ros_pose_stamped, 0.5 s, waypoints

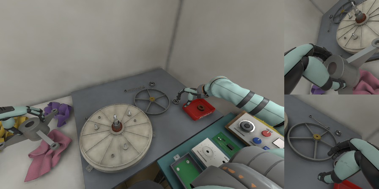R 362 -459 130, 5 28 -96, 99 -16 0, 44, tips 13 11 105, 20 68 105, 5 68 105. L 492 185 192, 0 0 -100, -50 87 0, 52, tips 13 -7 104, 21 -71 105, 5 -71 105. Base. Head -30 38. Camera 114 -43 562, 62 -39 -68, -49 -87 4
right_pose: {position: {x: 0.3617, y: -0.4586, z: 0.1301}, orientation: {x: -0.753, y: -0.642, z: -0.109, w: 0.093}}
right_gripper: {position: 0.0441}
right_thumb: {thumb_x: 0.0127, thumb_y: 0.0110, thumb_z: 0.1047}
right_index: {index_x: 0.0201, index_y: 0.0675, index_z: 0.1055}
right_middle: {middle_x: 0.0052, middle_y: 0.0679, middle_z: 0.1050}
left_pose: {position: {x: 0.4917, y: 0.1851, z: 0.1923}, orientation: {x: 0.258, y: -0.966, z: 0.000, w: 0.001}}
left_gripper: {position: 0.0520}
left_thumb: {thumb_x: 0.0129, thumb_y: -0.0068, thumb_z: 0.1043}
left_index: {index_x: 0.0208, index_y: -0.0715, index_z: 0.1055}
left_middle: {middle_x: 0.0049, middle_y: -0.0713, middle_z: 0.1053}
base: {forward: 0.0000, left: 0.0000, turn_left: 0.000}
head: {pan: -0.517, tilt: 0.666}

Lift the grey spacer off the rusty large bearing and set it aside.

right_pose: {position: {x: 0.3953, y: -0.2641, z: 0.1696}, orientation: {x: -0.602, y: -0.785, z: -0.089, w: 0.117}}
right_gripper: {position: 0.0450}
right_thumb: {thumb_x: 0.0128, thumb_y: 0.0104, thumb_z: 0.1047}
right_index: {index_x: 0.0201, index_y: 0.0678, index_z: 0.1055}
right_middle: {middle_x: 0.0052, middle_y: 0.0680, middle_z: 0.1050}
left_pose: {position: {x: 0.4916, y: 0.1853, z: 0.1936}, orientation: {x: 0.258, y: -0.966, z: 0.001, w: 0.001}}
left_gripper: {position: 0.0374}
left_thumb: {thumb_x: 0.0162, thumb_y: -0.0454, thumb_z: 0.0940}
left_index: {index_x: 0.0189, index_y: -0.0516, index_z: 0.1025}
left_middle: {middle_x: 0.0054, middle_y: -0.0522, middle_z: 0.1004}
base: {forward: 0.0000, left: 0.0001, turn_left: 0.000}
head: {pan: -0.519, tilt: 0.665}
